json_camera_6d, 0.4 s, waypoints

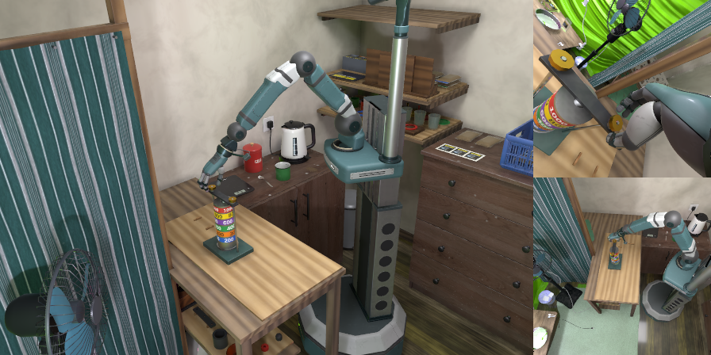R -215 31 1764, -11 77 62, -77 33 -55, 43, tips 15 18 124, 24 76 125, 6 76 126. Base. Camera 1116, -5 -88 -46
{"arm": {"position": [-0.215, 0.031, 1.764], "rotation": [0.630, 0.542, -0.556, -0.768, 0.329, -0.550], "gripper": 0.043, "thumb": [0.015, 0.018, 0.124], "index": [0.024, 0.076, 0.125], "middle": [0.006, 0.076, 0.126]}, "base": [0.000, 0.000, 0.000]}

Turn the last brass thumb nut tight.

{"arm": {"position": [-0.216, 0.034, 1.767], "rotation": [0.630, 0.542, -0.556, -0.768, 0.329, -0.550], "gripper": 0.043, "thumb": [0.015, 0.017, 0.124], "index": [0.024, 0.076, 0.125], "middle": [0.006, 0.076, 0.126]}, "base": [0.000, 0.000, 0.000]}
